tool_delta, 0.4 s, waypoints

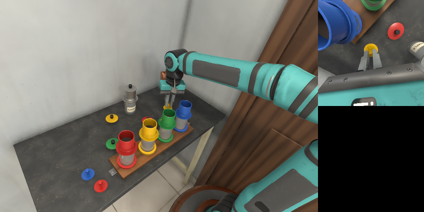R 107 520 657, 0 100 0, -98 0 -19, 11. Camera 613, 7 63 77, 99 -12 0

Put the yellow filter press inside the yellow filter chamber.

R579552390500500500489
